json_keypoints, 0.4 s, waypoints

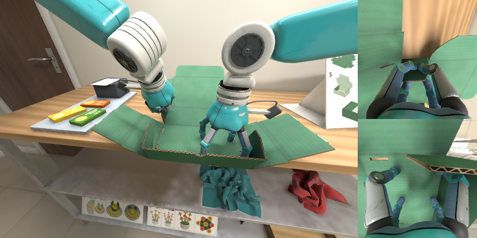R 402 -36 15, 0 1 -100, -76 65 1, 90, tips 0 -51 123, 53 0 123, 0 52 123, -52 0 123. L 496 138 61, 59 5 -80, 52 74 43, 1, tips 0 6 123, 7 0 122, 0 -8 123, -8 0 123. Base. Head 12 32. Camera 163 19 235, 83 18 -53, 21 -98 0
{"right": {"points": [402.7, -36.4, 134.8, 443.8, -71.4, 14.4, 360.5, 0.3, 15.2], "thumb": [0.0, -51.3, 122.8], "index": [52.7, 0.0, 122.9], "middle": [0.0, 52.0, 123.0], "ring": [-51.7, 0.0, 123.1]}, "left": {"points": [424.8, 132.1, 157.7, 501.3, 145.7, 65.6, 490.3, 130.2, 56.6], "thumb": [0.0, 6.2, 123.4], "index": [6.5, 0.0, 122.4], "middle": [0.0, -8.1, 122.7], "ring": [-7.9, 0.0, 123.0]}, "base": [0.0, 0.0, 0.000], "head": [0.208, 0.554]}

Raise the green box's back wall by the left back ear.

{"right": {"points": [403.1, -38.9, 126.5, 443.9, -73.8, 6.0, 361.6, -1.3, 7.1], "thumb": [0.0, -51.4, 122.8], "index": [47.7, 0.0, 124.9], "middle": [0.0, 51.4, 122.9], "ring": [-53.5, 0.0, 123.4]}, "left": {"points": [398.7, 128.9, 149.4, 467.9, 140.6, 51.5, 456.6, 125.7, 43.8], "thumb": [0.0, -16.7, 106.8], "index": [-21.4, 0.0, 99.5], "middle": [0.0, 21.5, 99.8], "ring": [21.5, 0.0, 99.9]}}
